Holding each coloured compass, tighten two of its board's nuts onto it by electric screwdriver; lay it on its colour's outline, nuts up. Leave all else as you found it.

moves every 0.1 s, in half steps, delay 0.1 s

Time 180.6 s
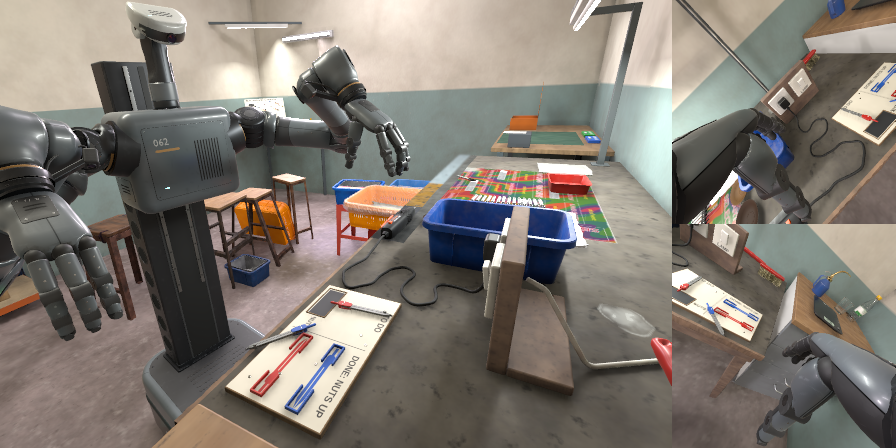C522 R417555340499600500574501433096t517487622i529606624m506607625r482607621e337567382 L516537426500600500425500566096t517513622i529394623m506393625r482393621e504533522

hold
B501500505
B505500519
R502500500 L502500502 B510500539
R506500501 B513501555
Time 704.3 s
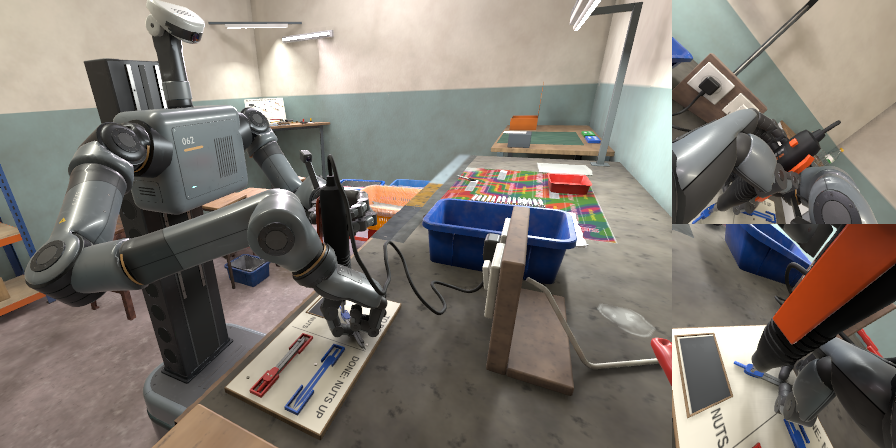C522 R502588356498600499599503511000t517534608i524553609m506545563r487539558e394559366 L497545371470499405405504530041t517481624i526424625m506424625r487462559e467581503

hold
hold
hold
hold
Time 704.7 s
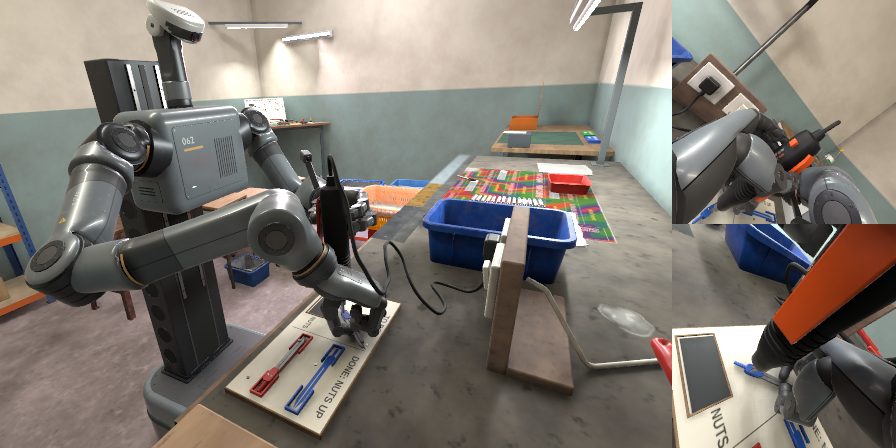C522 R502588356498600499599503511000t517534608i524553609m506545563r487539558e394559366 L497545371470499405405504530041t517481624i526424625m506424625r487462559e467581503

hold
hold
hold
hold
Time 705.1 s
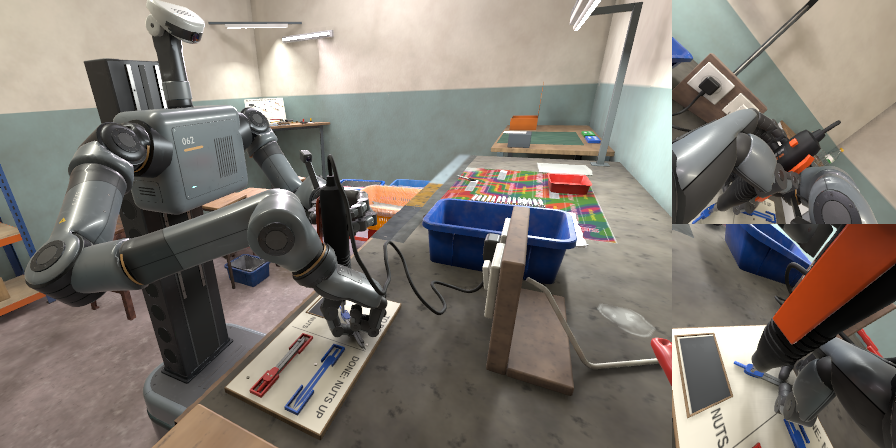C522 R502588356498600499599503511000t517534608i524553609m506545563r487539558e394559366 L497545371470499405405504530041t517481624i526424625m506424625r487462559e467581503

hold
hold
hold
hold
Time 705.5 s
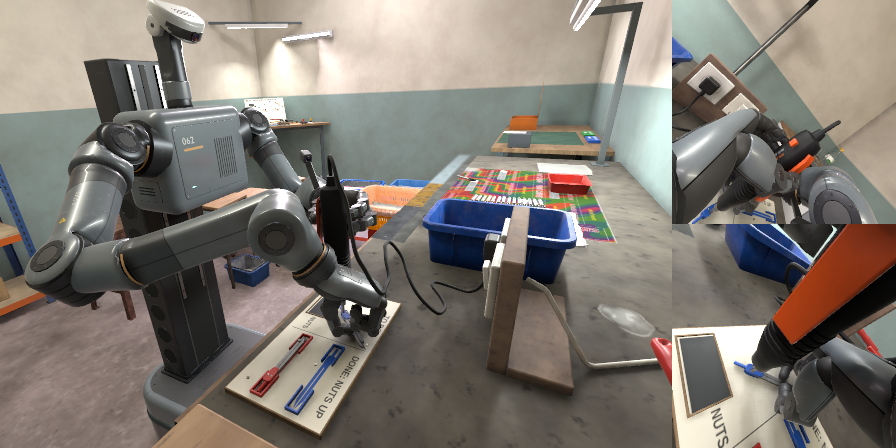C522 R502588356498600499599503511000t517534608i524553609m506545563r487539558e394559366 L497545371470499405405504530041t517481624i526424625m506424625r487462559e467581503

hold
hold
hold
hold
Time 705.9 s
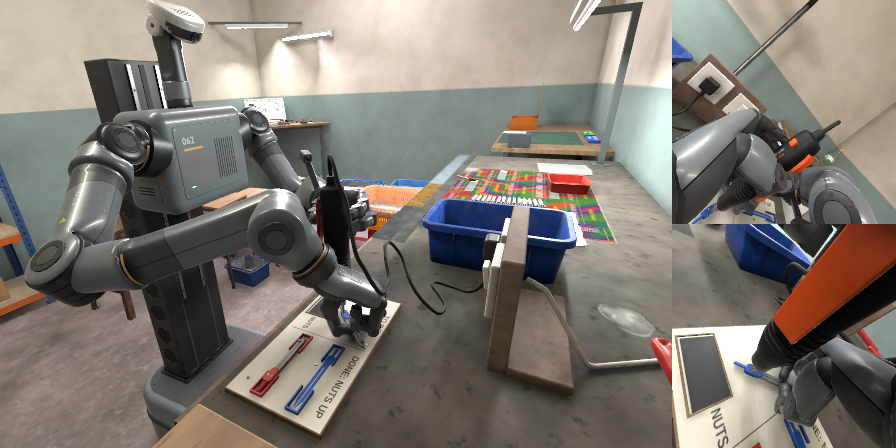C522 R502588356498600499599503511000t517534608i524553609m506545563r487539558e394559366 L497545371470499405405504530041t517481624i526424625m506424625r487462559e467581503

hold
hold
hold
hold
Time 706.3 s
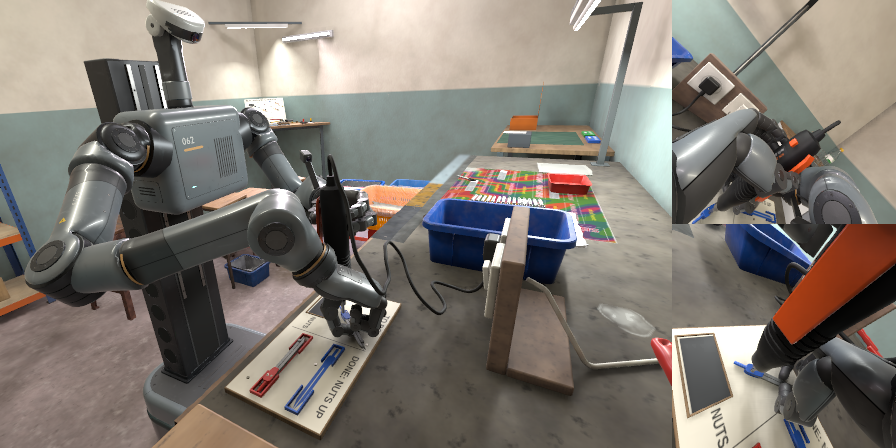C522 R502588356498600499599503511000t517534608i524553609m506545563r487539558e394559366 L497545371470499405405504530041t517481624i526424625m506424625r487462559e467581503

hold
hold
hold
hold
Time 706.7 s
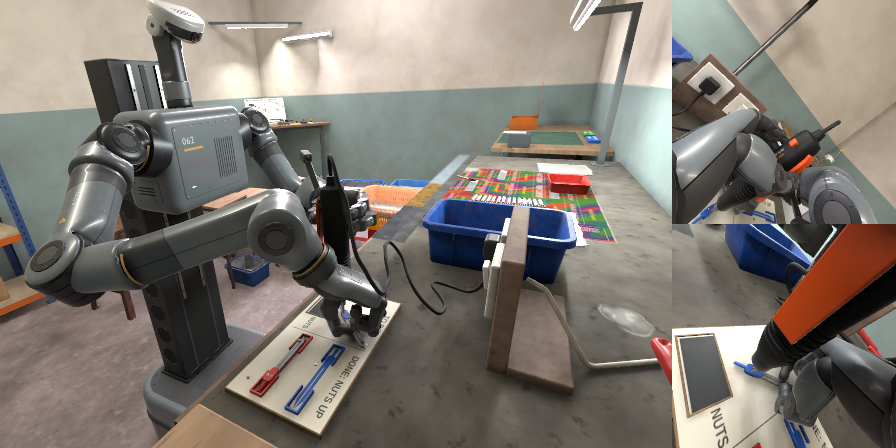C522 R502588356498600499599503511000t517534608i524553609m506545563r487539558e394559366 L497545371470499405405504530041t517481624i526424625m506424625r487462559e467581503

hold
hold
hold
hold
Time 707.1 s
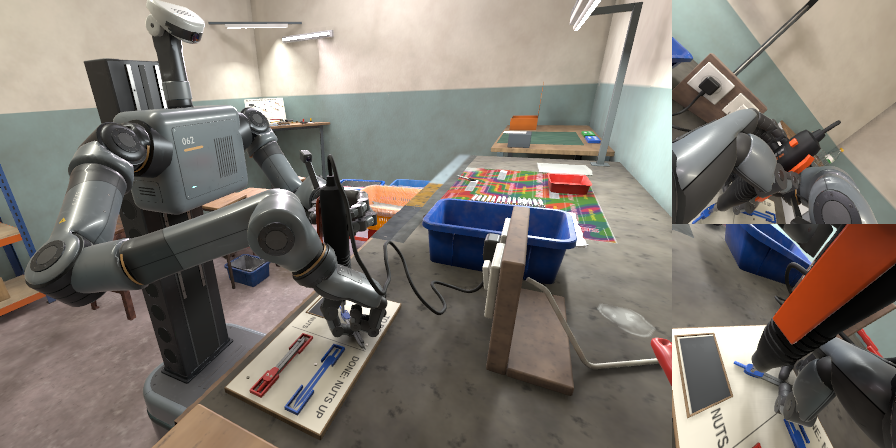C522 R502588356498600499599503511000t517534608i524553609m506545563r487539558e394559365 L497545371470499405405504530041t517481624i526424625m506424625r487462559e467581503

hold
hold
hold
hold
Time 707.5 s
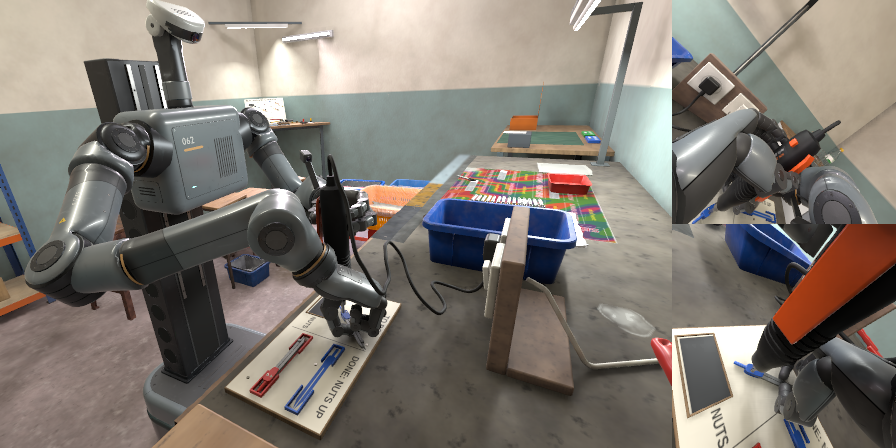C522 R502588356498600499599503511000t517534608i524553609m506545563r487539558e394559366 L497545371470499405405504530041t517481624i526424625m506424625r487462559e467581503

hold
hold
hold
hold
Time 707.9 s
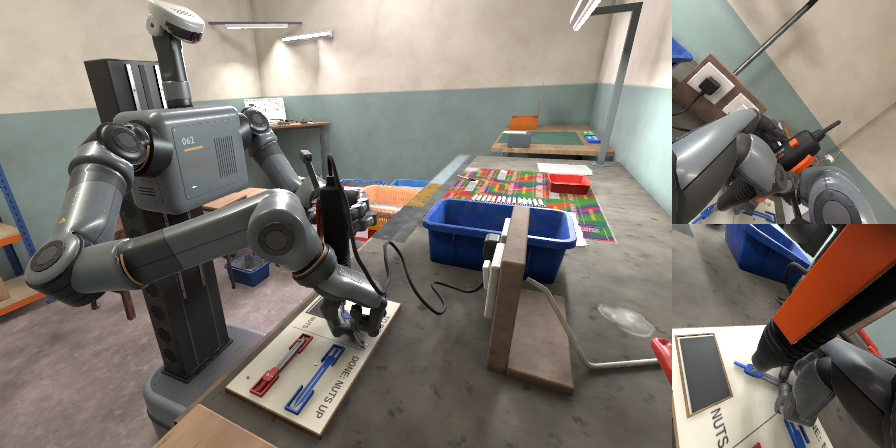C522 R502588356498600499599503511000t517534608i524553609m506545563r487539558e394559366 L497545371470499405405504530041t517481624i526424625m506424625r487462559e467581503

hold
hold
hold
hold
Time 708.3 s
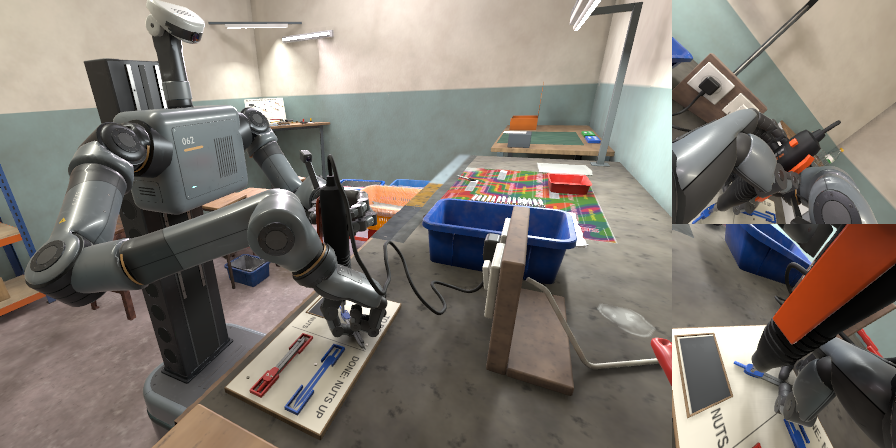C522 R502588356498600499599503511000t517534608i524553609m506545563r487539558e394559365 L497545371470499405405504530041t517481624i526424625m506424625r487462559e467581503

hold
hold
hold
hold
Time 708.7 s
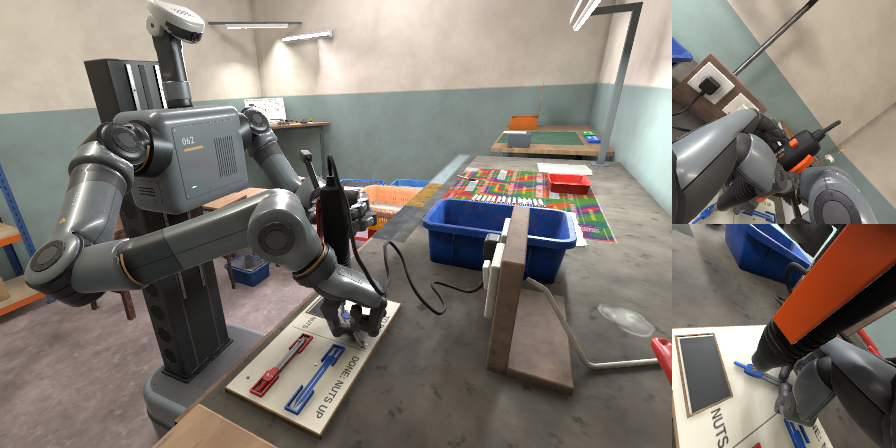C522 R502588356498600499599503511000t517534608i524553609m506545563r487539558e394559366 L497545371470499405405504530041t517481624i526424625m506424625r487462559e467581503

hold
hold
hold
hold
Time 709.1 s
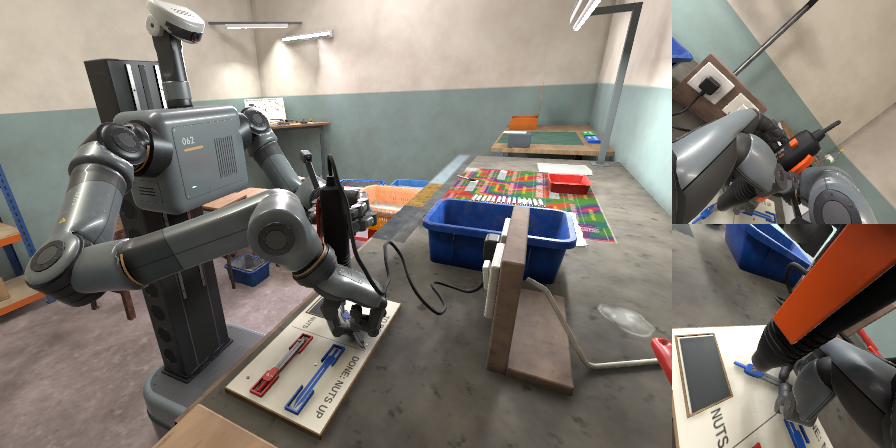C522 R502588356498600499599503511000t517534608i524553609m506545563r487539558e394559366 L497545371470499405405504530041t517481624i526424625m506424625r487462559e467581503

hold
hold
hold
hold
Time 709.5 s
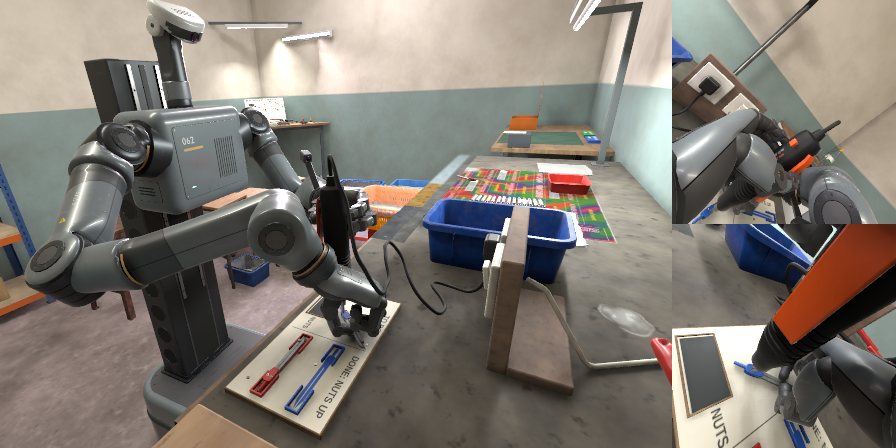C522 R502588356498600499599503511000t517534608i524553609m506545563r487539558e394559365 L497545371470499405405504530041t517481624i526424625m506424625r487462559e467581503

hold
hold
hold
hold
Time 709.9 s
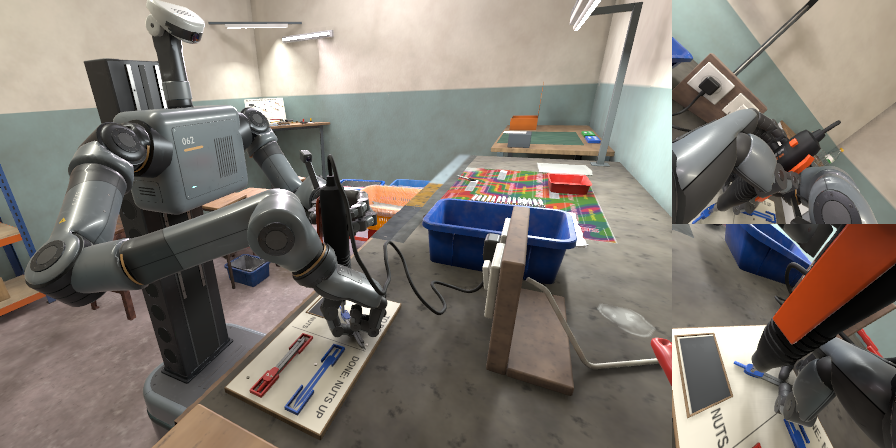C522 R502588356498600499599503511000t517534608i524553609m506545563r487539558e394559366 L497545371470499405405504530041t517481624i526424625m506424625r487462559e467581503

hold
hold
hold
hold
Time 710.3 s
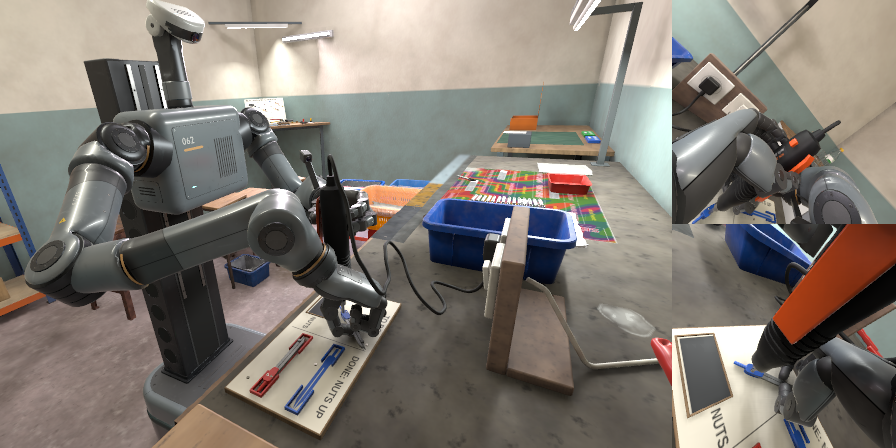C522 R502588356498600499599503511000t517534608i524553609m506545563r487539558e394559366 L497545371470499405405504530041t517481624i526424625m506424625r487462559e467581503

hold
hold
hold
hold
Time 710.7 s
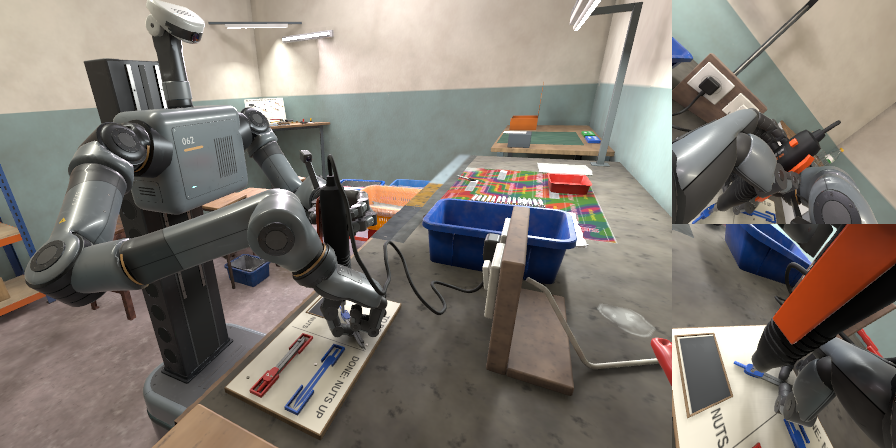C522 R502588356498600499599503511000t517534608i524553609m506545563r487539558e394559366 L497545371470499405405504530041t517481624i526424625m506424625r487462559e467581503

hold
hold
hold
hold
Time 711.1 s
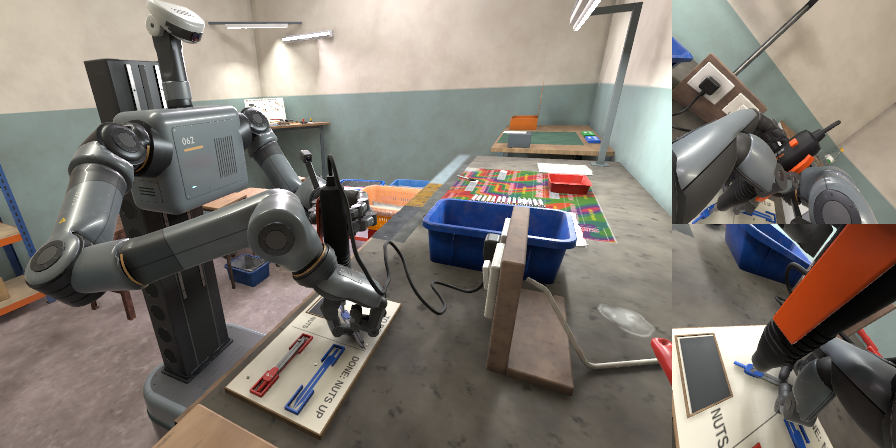C522 R502588356498600499599503511000t517534608i524553609m506545563r487539558e394559365 L497545371470499405405504530041t517481624i526424625m506424625r487462559e467581503

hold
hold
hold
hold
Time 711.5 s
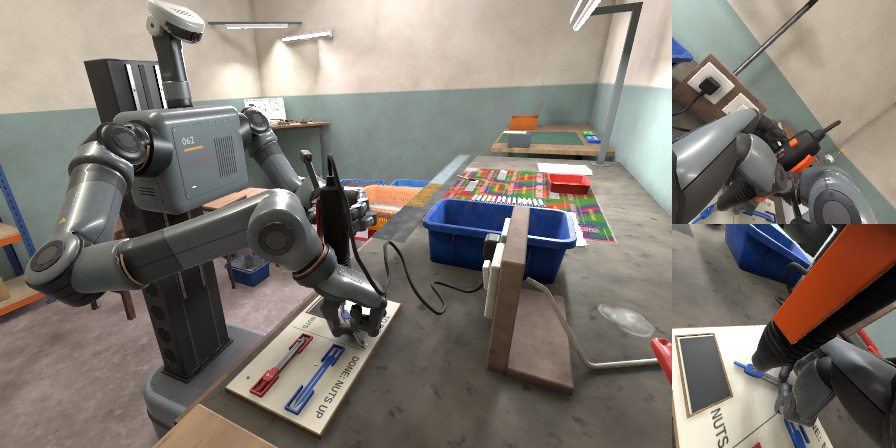C522 R502588356498600499599503511000t517534608i524553609m506545563r487539558e394559366 L497545371470499405405504530041t517481624i526424625m506424625r487462559e467581503

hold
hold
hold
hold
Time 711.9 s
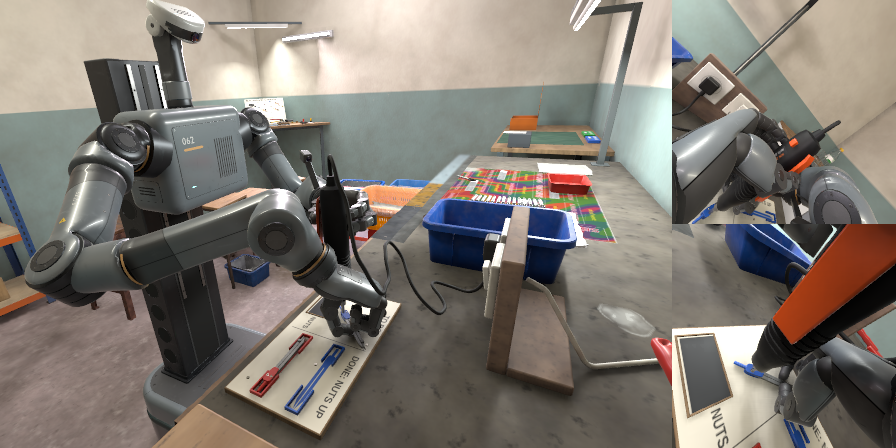C522 R502588356498600499599503511000t517534608i524553609m506545563r487539558e394559366 L497545371470499405405504530041t517481624i526424625m506424625r487462559e467581503

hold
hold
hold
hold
